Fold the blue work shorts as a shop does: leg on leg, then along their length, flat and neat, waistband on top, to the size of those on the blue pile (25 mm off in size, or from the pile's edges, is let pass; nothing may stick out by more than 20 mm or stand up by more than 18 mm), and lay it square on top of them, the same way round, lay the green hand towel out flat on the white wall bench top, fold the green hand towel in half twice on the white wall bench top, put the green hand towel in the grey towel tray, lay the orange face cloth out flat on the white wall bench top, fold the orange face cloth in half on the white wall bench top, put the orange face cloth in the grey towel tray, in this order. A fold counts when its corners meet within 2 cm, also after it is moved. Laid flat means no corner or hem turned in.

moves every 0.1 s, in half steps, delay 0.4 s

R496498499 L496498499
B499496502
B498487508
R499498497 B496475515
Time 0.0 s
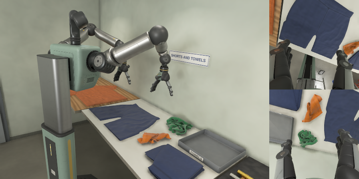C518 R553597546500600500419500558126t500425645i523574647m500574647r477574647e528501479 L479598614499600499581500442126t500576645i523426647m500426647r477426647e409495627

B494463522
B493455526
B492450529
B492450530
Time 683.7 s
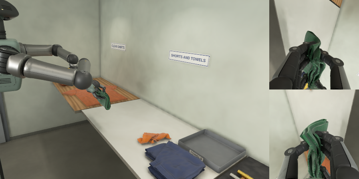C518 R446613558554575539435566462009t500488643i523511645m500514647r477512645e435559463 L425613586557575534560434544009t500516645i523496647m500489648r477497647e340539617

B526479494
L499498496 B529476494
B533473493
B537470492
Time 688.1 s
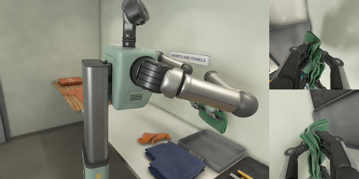C518 R633613489561575526428566478009t500488643i523511645m500514647r477512645e601559399 L618613521563575521569434530009t500516645i523496647m500489648r477497647e543539570

hold
hold
hold
R498498499e503490499 L498498499e503488497
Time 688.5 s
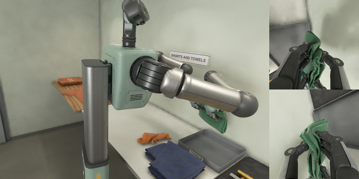C518 R633613489561575526428566478009t500488643i523511645m500514647r477512645e601559399 L618613521563575521569434530009t500516645i523496647m500489648r477497647e543539570

R502500501e503490497 L501500498e505482493
R504502499 L503502499e504486495
R504502499500498500500 L503502499500498500500e505494493
R506504500 L504504499
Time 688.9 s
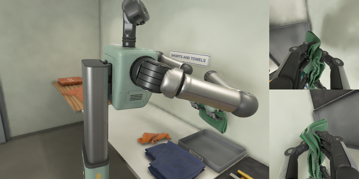C518 R633613489561575526428566478009t500488643i523511645m500514647r477512645e601558399 L618613521563575521569434530009t500516645i523496647m500489648r477497647e544538570

R508506501 L506506500500498500500
R509506499500498500500 L506508500
R511508500 L509508499500498500500
R513510500500498500500 L509508499
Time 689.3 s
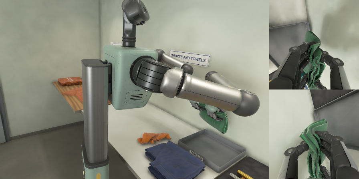C518 R635614489561575526428566477009t500488643i523511645m500514647r477512645e601558398 L620614521563575521568434531009t500516645i523496647m500489648r477497647e545536568

R515510501500496500500 L511510500500498500500
R516512502 L513512500500496500500
R518514502502496501500 L513514498
R518516502 L513516498501496498500
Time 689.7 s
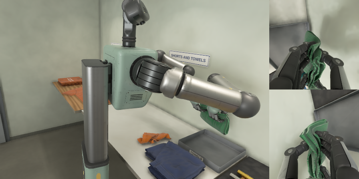C518 R637616489560575527429566476009t500488643i523511645m500514647r477512645e601559397 L622616520563575522568434532009t500516645i523496647m500489648r477497647e545537567

R518516502501496498500 L513518500501496498500
R518518502501496498500 L515518501500496500500
R518520502500496500500 L517520500500496500500
R520522503500494500500 L515522499500496500500e507524486
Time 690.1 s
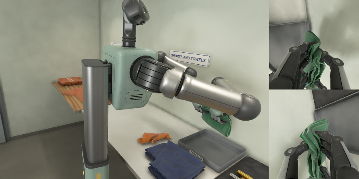C518 R642619489559575529429566474009t500488643i523511645m500514647r477512645e600560394 L625619520562575523567434533009t500516645i523496647m500489648r477497647e547539565

R520524503500494500500 L515524501500496500500e505530487
R518526502500496500500 L515524501501494498500e509522486
R516524504500496500500 L512524502501494498500
R514524503500494500500 L512524502500496500500
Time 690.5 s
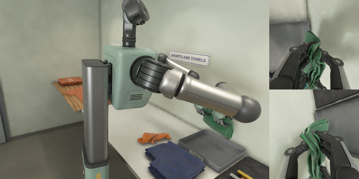C518 R647624490558575531430566471009t500488643i523511645m500514647r477512645e600562392 L630625521561575526566434536009t500516645i523496647m500489648r477497647e549544561

R514526503 L510526502
R513528505503498499500 L509528503501498498500
R512530507503498499500 L511528506
R513532505501498498500 L511530504501498498500
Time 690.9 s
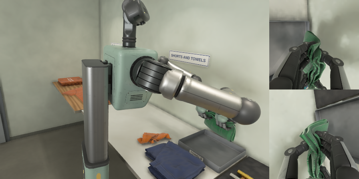C518 R652630491557575533431566469009t500488643i523511645m500514647r477512645e599564392 L634630521560575528564434538009t500516645i523496647m500489648r477497647e551548558

R511532504501498498500 L509532503501498498500
R509532503501498498500 L507534505501498498500
R507530505501498498500 L506532502
R507528505501498498500 L504530501501498498500
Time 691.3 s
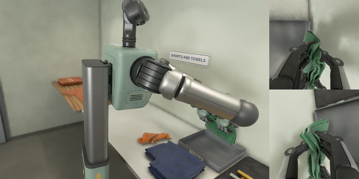C518 R655637492557575534432566469009t500488643i523511645m500514647r477512645e599565393 L636636522560574530564433539009t500516645i523496647m500489648r477497647e551551557

R504530501501498498500 L503528503
R502528501503498497500 L501526503501498498500
R498524499 L496524499
R492522497 L492522497501500496500
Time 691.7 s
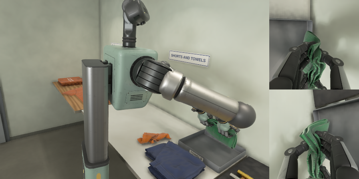C518 R658644493557574535433567468009t500488643i523511645m500514647r477512645e598568395 L638644522560574531562432539009t500516645i523496646m500489648r477497647e552555554

R491520497501500498500 L491520497
R487520495 L488520493
R486518493501500498500 L486520493501500498500
R486516493 L486518493
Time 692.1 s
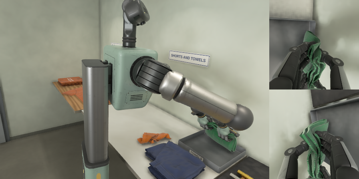C518 R659650493558573537435568468009t500488643i523511645m500514647r477512645e597571395 L639650522561573532561431539009t500516645i523496646m500489648r477497647e552559551

R486516491501500496500 L486516493501500498500
R486518491 L486516493501500498500
R486518493500500500500 L486516493
R488514493 L486516493
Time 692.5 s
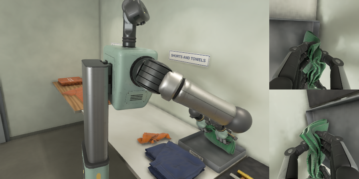C518 R656655492559572537435569468009t500488643i523511645m500514647r477512645e596573395 L637655521562571532560430539009t500516645i523496646m500490648r477497647e552561550

R486514493499500502500 L486516493499500502500
R484514490 L484514492
R484514490499500502500 L484514492497500501500
R484514492 L484514492497500501500
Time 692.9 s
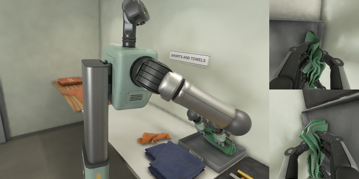C518 R654659490559571537436570469009t500488643i523511645m500514647r477512645e595575393 L634659519563571533560430538009t500516645i523496646m500490648r477497647e551564549

R484514492497500501500 L486514493
R484514492 L484514492499500502500
R486512493499500502500 L484512492
R486512493499500502500 L486512493497500503500
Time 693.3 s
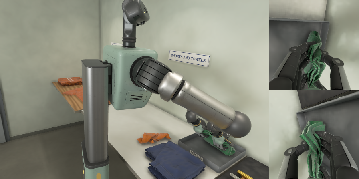C518 R651663488558572537435569468009t500488643i523511645m500514647r477512645e594576392 L631663517562572532561431539009t500516645i523496646m500490648r477497647e551566549

R486512493497500503500 L486514493497500503500
R486514491496500505500 L488512493497500503500
R488512493 L488512493497500503500
R489510494499500504500 L488510493499500504500
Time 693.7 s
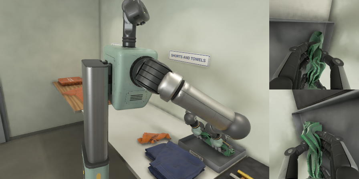C518 R648666486558573536434568468009t500488643i523511645m500514647r477512645e593578391 L628666515561573531562432539009t500516645i523496646m500490648r477497647e550568548

R489508494497500503500 L488510493499500504500
R489508494497500503500 L489508494497500503500
R489508496499500504500 L491508497497500503500
R491506497499500504500 L491506497499500504500
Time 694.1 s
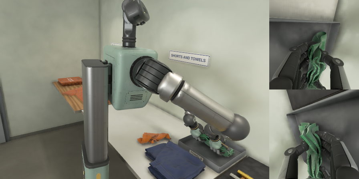C518 R645670485555576535432565466009t500488643i523511645m500514647r477512645e593579391 L626670514559575530563434541009t500516645i523496646m500489648r477497647e550570548

R493506495497500503500t500506498 L491506497499500504500
R493504495 L492506497e503498492
R492504497499500502500 L492504499497500501500
R492504497499500502500 L494502498497500501500
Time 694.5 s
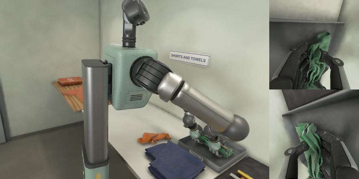C518 R644672483553578534430563465009t500488643i523511645m500514647r477512645e592579390 L624672513557577529565437542009t500516645i523496646m500489648r477497647e549571547

R494502498 L494502500
R496502499497500501500 L494502498499500502500
R496502499
R496500499 L496500499499500502500
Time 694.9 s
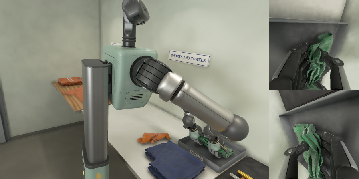C518 R642673482552579533429561465008t500488643i523511645m500514647r477512645e592580391 L623673512555579527566438543009t500516645i523496646m500489648r477497647e550571547

L496500501
R496498501
R496498501
hold
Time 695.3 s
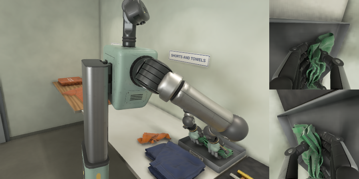C518 R642674482551580532429560464008t500488643i523511645m500514647r477512645e592580391 L622674511554580527567440543009t500515645i523496646m500489648r477497647e550572546

hold
hold
hold
hold
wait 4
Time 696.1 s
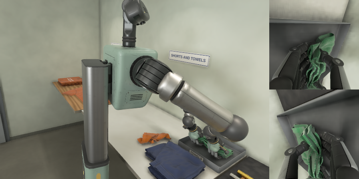C518 R642674482551580532429560464008t500488643i523511645m500514647r477512645e592580391 L622674511554580527567440543009t500515645i523496646m500489648r477497647e549572546

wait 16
R496500499 L496500499m500511496
R494500498499500502500t500503499i500499500m500495498r500499500 Lt500490496i500502498m500508496r500503498
R491500495495500509500t500496501i500505501m500501499r500504501 L494500498495500507500t500496499i500495500m500501498r500495500
R489498494493500514500t500494502m500502500r500504501 L494498498490500516500t500497500i500494500r500493500
R491498497491500518500t500490502i500508501m500505500r500508501 L494498500489500517500t500501500i500491500m500498498r500490499
R492498497489498517500t500494502i500504501m500502500r500504501 L494498500489500517500t500499500i500495500m500501498r500494499
R494496500490498516500t500492501i500505500m500505499r500505500 L494498498490502516500t500502500i500492500m500498498r500492499
R494496498491500514500t500496501i500502500m500501500r500501500 L494496498491502514500i500495500m500500499r500496500
